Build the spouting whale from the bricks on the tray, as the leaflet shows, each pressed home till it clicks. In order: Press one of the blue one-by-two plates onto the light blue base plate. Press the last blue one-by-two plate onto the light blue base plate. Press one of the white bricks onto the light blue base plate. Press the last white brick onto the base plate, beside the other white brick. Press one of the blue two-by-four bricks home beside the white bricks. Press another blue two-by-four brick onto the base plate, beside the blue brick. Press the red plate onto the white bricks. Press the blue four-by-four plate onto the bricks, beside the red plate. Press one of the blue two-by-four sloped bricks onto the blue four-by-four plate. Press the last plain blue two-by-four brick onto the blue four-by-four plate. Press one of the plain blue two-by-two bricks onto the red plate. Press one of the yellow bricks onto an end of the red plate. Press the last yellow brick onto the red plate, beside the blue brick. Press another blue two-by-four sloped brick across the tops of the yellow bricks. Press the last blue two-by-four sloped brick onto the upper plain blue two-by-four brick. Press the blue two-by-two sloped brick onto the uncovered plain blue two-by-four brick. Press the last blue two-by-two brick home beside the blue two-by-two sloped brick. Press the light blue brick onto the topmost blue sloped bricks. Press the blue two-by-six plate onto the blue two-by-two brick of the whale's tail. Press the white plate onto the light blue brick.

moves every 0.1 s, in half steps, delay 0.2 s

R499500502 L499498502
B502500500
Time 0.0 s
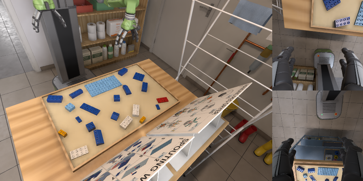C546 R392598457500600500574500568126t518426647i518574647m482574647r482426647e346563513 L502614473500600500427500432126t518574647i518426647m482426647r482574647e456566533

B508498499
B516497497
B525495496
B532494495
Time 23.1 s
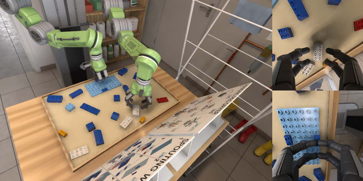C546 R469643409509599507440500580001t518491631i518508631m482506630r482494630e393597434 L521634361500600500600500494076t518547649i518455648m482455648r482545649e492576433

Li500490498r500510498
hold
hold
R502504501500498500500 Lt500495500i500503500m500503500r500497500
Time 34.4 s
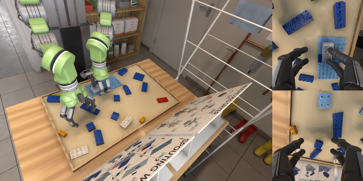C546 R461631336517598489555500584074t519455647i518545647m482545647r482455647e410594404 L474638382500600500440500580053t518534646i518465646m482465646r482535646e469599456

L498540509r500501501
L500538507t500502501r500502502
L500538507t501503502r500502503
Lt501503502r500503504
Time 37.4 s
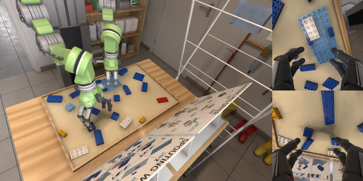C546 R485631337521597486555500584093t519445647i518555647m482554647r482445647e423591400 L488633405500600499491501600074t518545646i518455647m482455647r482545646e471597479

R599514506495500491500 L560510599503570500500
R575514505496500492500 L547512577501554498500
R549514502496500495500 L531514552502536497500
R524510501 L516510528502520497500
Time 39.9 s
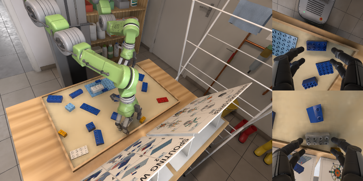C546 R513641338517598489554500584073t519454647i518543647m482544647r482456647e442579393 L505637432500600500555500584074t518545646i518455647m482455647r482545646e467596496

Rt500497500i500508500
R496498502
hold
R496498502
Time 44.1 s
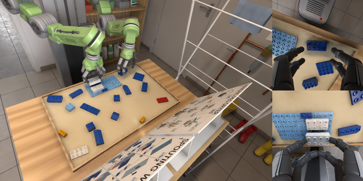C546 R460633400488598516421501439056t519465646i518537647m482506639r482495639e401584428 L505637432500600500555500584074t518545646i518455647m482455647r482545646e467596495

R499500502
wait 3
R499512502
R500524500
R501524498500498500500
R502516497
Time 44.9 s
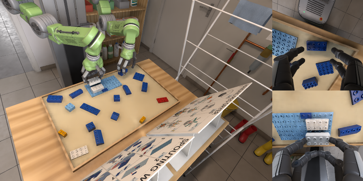C546 R460635400488598516420500439056t519465646i518537647m482506639r482495639e402586428 L505637432500600500555500584074t518545646i518455647m482455647r482545646e467596495

R501512498
R500510500
R497506500498500499500
R496504502
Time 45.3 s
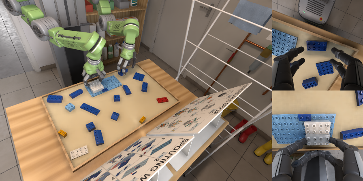C546 R460639399488598516421500439056t519465646i518537647m482506639r482495639e402588428 L505637432500600500555500584074t518545646i518455647m482455647r482545646e467596495

R498506503
R499508502
R499508502e500498500
R498510503e500496500
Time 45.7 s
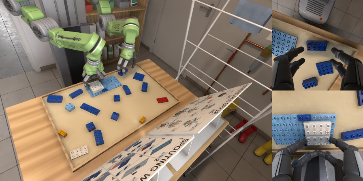C546 R460639399488598515421500439056t518465646i518538646m482506639r482495639e402589428 L505637432500600500555500584074t518545646i518455647m482455647r482545646e467596495

Re500500500
hold
hold
R496504502t500519496i500471493m500491496r500508496 L497512498
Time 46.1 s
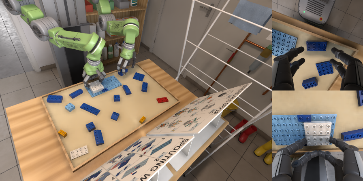C546 R460640399489598515421500439056t518465646i518538646m482506639r482495639e402588428 L505637432500600500555500584074t518545646i518455647m482455647r482545646e467596495

R496500502t500499500i500499500m500499500r500501500 L495526496
R499498502i500501500m500501500r500499500 L495526496500502500500
Rt500499500i500501500m500501500r500499500 L496518499
R498496503t500499500i500501500m500502500r500499500
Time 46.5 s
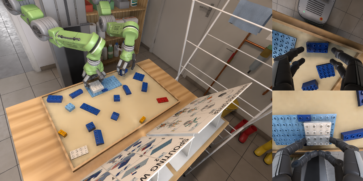C546 R460639399488598515421500439060t518463647i518540647m482507640r482494640e402587428 L505641431500600500555500583074t518545646i518455647m482455647r482545646e467598495

R496490502t500498500i500502500m500502500r500498500
R499478502t500492500i500508500m500517504r500483504 L499500502
R503470502t500488500i500511500m500530506r500470506
R523476520t500492500i500507500m500529506r500470506
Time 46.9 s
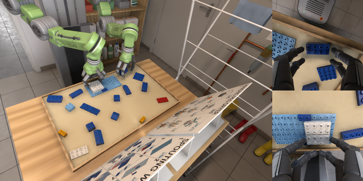C546 R460637399488598516421500439067t518460647i518543647m482512641r482489641e402586428 L504642431500600500555500583074t518545646i518455647m482455647r482545646e467599496

R542488535t500498500i500501500m500520503r500479503
R540500533t500503500i500497500m500510501r500489501
R524510524t500504500i500496500m500505500
R509526512i500496500m500503500r500497500
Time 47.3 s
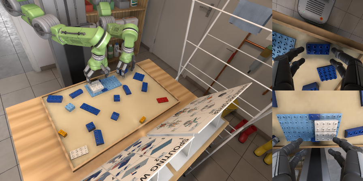C546 R467634404488598516421500439079t518453647i518548647m482541647r482459647e406585427 L505642431500600500555500583074t518545646i518455647m482455647r482545646e467599496

R498540506t500502500i500497500
R494544505e493518502 Le500502500
R491546505
R490544503i500497503
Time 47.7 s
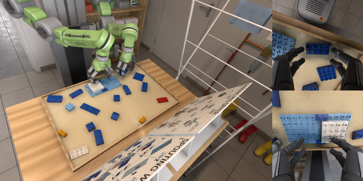C546 R469638406488598513421498439074t518456647i518546644m482543647r482457647e407587428 L504642432500600500555500583074t518545646i518455647m482455647r482545646e467599496

Ri500496505
Ri500496506
R490534500i500495507
R490514497i500494507
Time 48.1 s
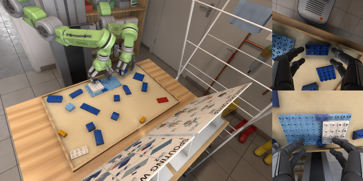C546 R469639406487599510421495439075t518456647i518547642m482543647r482456647e407587428 L504642432500600499555500583074t518545646i518455647m482455647r482545646e467599496

R491494495i500494507
R494484498i500495505
R496480499
R497482500i500499500
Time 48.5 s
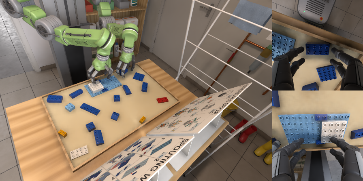C546 R469637406487598513421498439070t518456647i518542649m482543647r482456647e407585428 L505643431500600500555500583074t518545646i518455647m482455647r482545646e467599496

Ri500502498
Ri500503497
hold
hold
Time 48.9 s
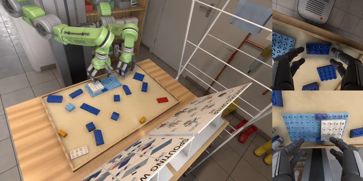C546 R468635406488598515421500439070t518456647i518542648m482543647r482456647e406584427 L504642431500600500555500583074t518545646i518455647m482455647r482545646e467599496

Ri500501499
hold
hold
hold
R494496495500512500500t500505500i500494500m500494500r500505500 L499500502t500494500i500506500m500505500r500494500
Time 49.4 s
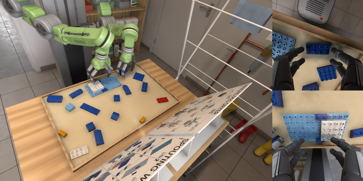C546 R469635406488598516421500439071t518456647i518544647m482543647r482456647e406584427 L505642431500600500555500583074t518545646i518455647m482455647r482545646e467599496

R487494490500526500500t500511500i500489500m500489500r500511500 Lt500488500i500511500m500511500r500489500
R478494483498548499500t500512500i500488500m500488500r500512500 Lt500488500i500512500m500512500r500488500
R467494477496570499500t500501500i500498500m500498500r500502500 Lt500488500i500512500m500512500r500488500
R456496471494590501500t500509498i500486497m500486497r500514497 Lt500495499i500508499m500507499r500494499
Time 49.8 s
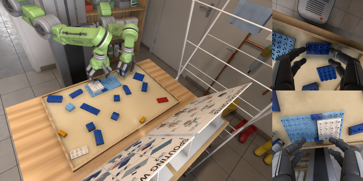C546 R466634403492598517410500455053t518466647i518535647m482535647r482465647e404585428 L505643431500600500555500583060t518537647i518461647m482464647r482536646e467599496

R452496468494602501500t500503500i500498500m500498500r500503500e454524517 Lt500482496i500527494m500522494r500479494
R451496465494606501500t500505500i500497500m500497500r500503500e456516521 L499498502t500471490i500543484m500535485r500465485
R453496466496606502500t500510498i500486497m500486497r500514497e463514522 L497490500500498500500t500467488i500548481m500535483r500465484
R453498466496606505500t500501500i500499500m500499500r500501500e470518520 L496478499500496500500t500462486i500552478m500525487r500475488
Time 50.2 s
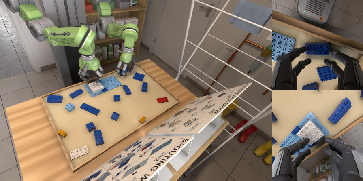C546 R457633396505599515403501526042t518470646i518529646m482529646r482471646e394591431 L505642431500600500555500583057t518535647i518462647m482487641r482513641e467600496

R454498467496606505500i500503501m500503501r500497501e474514520 L492470494500490500500m500515494r500485494
R454500467495608506500e478516519 L480472480500472500500e506480489
R454502467497606508500e486518515 L467478464500454500500t500464487e508478483
R454502465500606507500 L451482449500436500500m500516491e510478475
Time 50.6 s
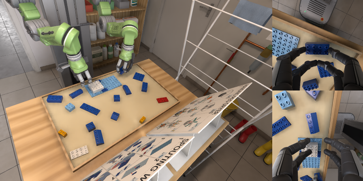C546 R447632389511599506452500587039t518472646i518528646m482527646r482472646e388594436 L502637429500600500546500589056t518534646i518462646m482494639r482505639e468597494

R454502465501608506500e494510508 L442484438500420500500e510486465
R456504466501608506500e496504505 L437488431500412500500i500551479m500515491e509492456
R456506466502606507500e502500501 L435492430499410502500e505494451
R456504466502606507500 L440494436499418502500e501496453
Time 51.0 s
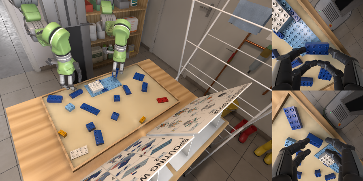C546 R437633381508600498529499596041t518472646i518529647m482529647r482471647e387597438 L491634416501600501492499600056t518535646i518462646m482495639r482505639e469593487

R454504465504606505500 L449496448497430500500
R456506466504606505500 L464500465497450500500t500465488i500550480m500514492r500486492
R456506466505604504500 L479502479499470502500
R460506469503596502500e507494488 L492502491499486502500
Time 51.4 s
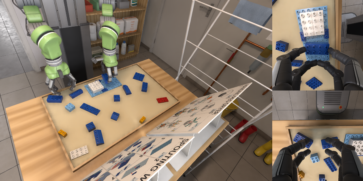C546 R428634373502600497589499546041t518472646i518529647m482529647r482471647e388599436 L480634405501600500444500583056t518535646i518462646m482495639r482505639e469594477

R467506474503582502500e503484492 L497500500
R475506483502558501500e502486494 Le500500503
R485506491500536500500
R492502497500516500500
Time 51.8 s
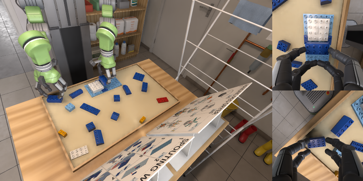C546 R420636367500600500599500488041t518472646i518529647m482529647r482471647e389597433 L479634403500600500439500579056t518535646i518462646m482495639r482505639e469594476

hold
R499500502500500500500
hold
R500498503500502500500 L499502502
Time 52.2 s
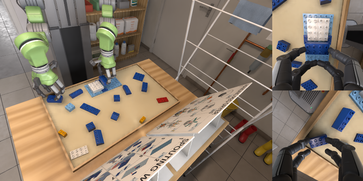C546 R419637366500600500598500480041t518472646i518529647m482529647r482471647e390597433 L479634403500600500439500580056t518535646i518462646m482495639r482505639e469594476

R500500503500508500500 L499512502503500502500
R500502503500518500500 L500522503508500506500
R500500500500536500500 L500522500508500506500
R500498500500554500500 L500520500505500504500
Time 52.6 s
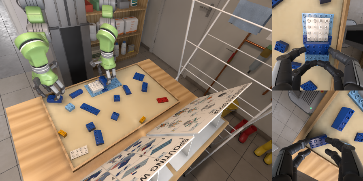C546 R419637366500600500596500473041t518472646i518529647m482529647r482471647e390598433 L479637404498600503439496579056t518535646i518462646m482495639r482505639e470595475

R499500502500572500500 L500512500
R499500504500584500500 L500504500
R500498503500590500500 L498502503494500495500
R500498503500590500500 L496504505489500491500
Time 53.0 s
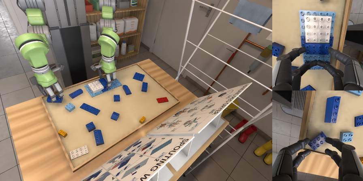C546 R419637366500600500571500430041t518472646i518529647m482529647r482471647e390601432 L479640403496600505440494579056t518535646i518462646m482495639r482505639e470595474

R499498502500578500500 L496506505
R499498502500564500500 L498506503497500498500
R500500503500544500500 L499508502
R500500503500526500500 L499508502
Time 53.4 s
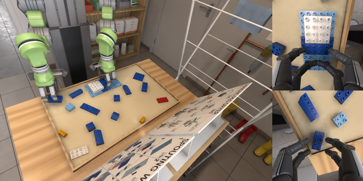C546 R419637366500600500521500402041t518472646i518529647m482529647r482471647e390602431 L479640403500600500439500579056t518535646i518462646m482495639r482505639e469598477

R500498500500512500500
R500500500500504500500
R500500500
hold
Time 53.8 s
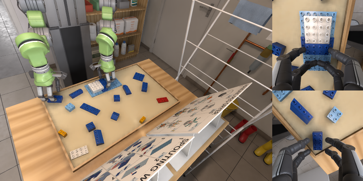C546 R419637366500600500508500400041t518472646i518529647m482529647r482471647e390602431 L478640403500600499439501579056t518535646i518462646m482495639r482505639e469598477

hold
hold
R500512503 L499504502t500481496i500528494m500507496r500493496
R502526504e497510508 L499502502t500500499i500501500m500501500r500499500
R503526502e497506508 L499500502t500501500i500499500m500499500r500501500
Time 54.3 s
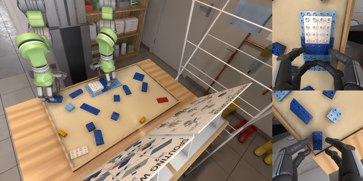C546 R420638366500600500508500400041t518472646i518529647m482529647r482471647e390603432 L478640403500600499439501579057t518535646i518462646m482494639r482505639e469598477

R502518501e498504506 Lt500501500i500499500m500499500r500501500
R500510503 L500496503t500501500i500499500m500498500r500502500
R499502504500502500500 L500490503t500502500i500498500m500498500r500502500
R499498502 L499478502t500508500i500492500m500484504r500517504
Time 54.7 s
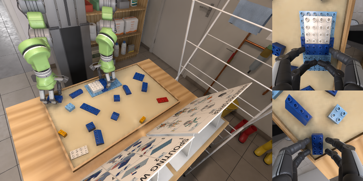C546 R420642366500600500508500400041t518472646i518529647m482529647r482471647e390604433 L479640403500600500439500580062t518537646i518459647m482492640r482507640e469598477

L501470498t500512500i500489500m500471506r500530506
L518476476t500508500i500493500m500470505r500530505
L533488454t500501500i500498500m500479503r500521503
L531500456t500497500i500502500m500489501r500511501
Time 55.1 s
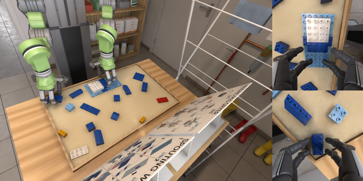C546 R420642366500600500507500400041t518472646i518529647m482529647r482471647e390604433 L480635401500600500439500580082t518548646i518450647m482468646r482532645e470595474

L522510471t500496500i500504500m500495500
L510526490i500505500
L503540502i500504500
L500548510m500499500r500501500
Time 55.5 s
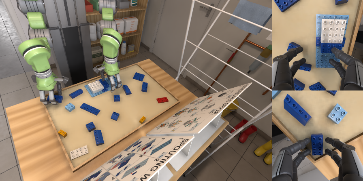C546 R420642366500600501507500400041t518472646i518529647m482529647r482471647e390604433 L485637394500600500440500580077t518546646i518453647m482457646r482543646e472595467

L500552510
L501552508t501497502
Lt501497503
Lt501497504
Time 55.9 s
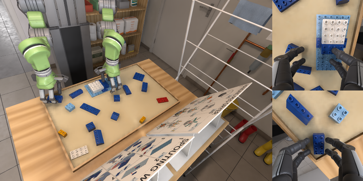C546 R420642367500600500507500400041t518472646i518529647m482529647r482471647e390604433 L485639394495600500440497580074t518545644i518455647m482456646r482544646e473596466

L500542510t500496505
L498524509
L497504508t500495504
L496492505t500495503
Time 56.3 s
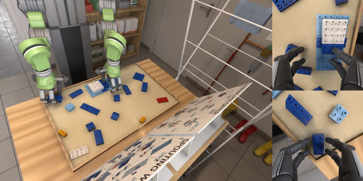C546 R420642367500600500507500400041t518472646i518529647m482529647r482471647e390604433 L485638394494600501440495580074t519545647i518456647m482456646r482544646e473595465

L498484503
L498484503t500497500
Lt500501498
Lt500503497
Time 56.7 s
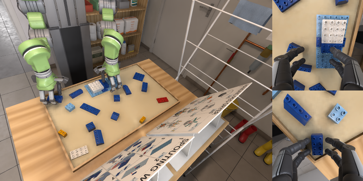C546 R420642366500600501507501400041t518472646i518529647m482529647r482471647e390604433 L485636394499600501440499580069t519541649i518456647m482456646r482544646e472595466

Lt500503498
hold
hold
R500500503
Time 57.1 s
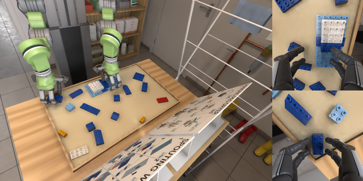C546 R420642366500600500507500400041t518472646i518529647m482529647r482471647e390604433 L485636394500600500439500580072t519544647i518456647m482456646r482544646e472595467

hold
hold
hold
R500500503t500504500i500495500m500495500r500505500 L513496500500502500500t500499500i500501500m500501500r500499500
R500502503 L527492498500504500500
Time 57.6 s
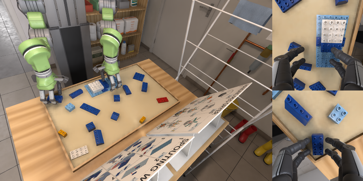C546 R420642366500600500507500400041t518472646i518529647m482529647r482471647e390604433 L485636394500600500439500580072t519544647i518456647m482456646r482544646e472595467

Rt500504500i500495500m500495500r500505500 L550490493499506502500
Rt500504500i500495500m500495500r500505500 L573490491500510500500i500501500
Rt500504500i500495500m500495500r500505500 L595490488500514500500
Rt500504500 L612492485498514499500
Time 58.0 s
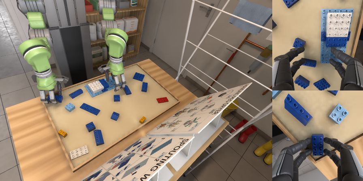C546 R420643367500600500507500400030t518477646i518523647m482523647r482477647e390604433 L495634392500600500443500582071t519543647i518456647m482457646r482543646e476593464

R500494500t500510496i500484494m500484494r500517494 L619494486498514499500e554474463
R502488501t500521491i500469485m500469485r500532485e501498498 L618494485498516499500e556468463
R511474509500496500500t500526488i500463480m500463480r500537480 L618496485498516499500
R524460518500494500500t500524489i500465482m500465482r500536481 L618498485500516497500
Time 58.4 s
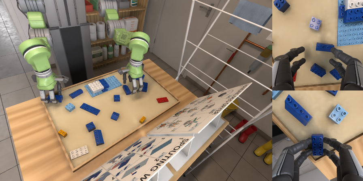C546 R420641366500600500507500400025t518479646i518521646m482521646r482479646e390604433 L520633389499600500453500588070t519543647i518457647m482457646r482543646e487587456

R544460531500488500500i500466483r500535482 L619498483500516497500
R564468544500482500500 L615500485498516499500
R581478555500478500500i500465482 L603502488498514499500
R594486562500476500500t500524489m500465482r500536481 L584504489497510498500
